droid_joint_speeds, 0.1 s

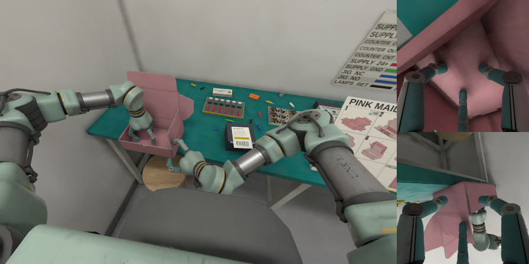R joints 79 7 -124 123 11 -81 79, 412 145 863, 59 69 -42, -40 70 59, 67, tips 0 -41 147, 36 21 147, -36 21 146. L joints 83 51 -100 93 -122 89 12, 507 320 818, 0 0 -100, 100 -9 0, 67, tips 0 41 147, 36 -21 146, -36 -21 147. Torso joints 345. Base. Head 9 49. Camera 98 12 1376, 64 10 -76, 15 -99 0

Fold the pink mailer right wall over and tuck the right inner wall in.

[0.75, -0.33, -0.19, -0.33, 0.52, 0.95, -0.60, 0.53, 0.000, 0.000, 0.000, 0.000, 0.000, 0.000, 0.000, 0.000, 0.000, 0.00, 0.00, 0.00, -0.01, 0.01, -0.01, -0.01, 0.48, 0.000, 0.000, 0.000, 0.000, 0.000, 0.000, 0.000, 0.000, 0.000, 0.000, 0.000, 0.000, 0.00, 0.00, 0.00]
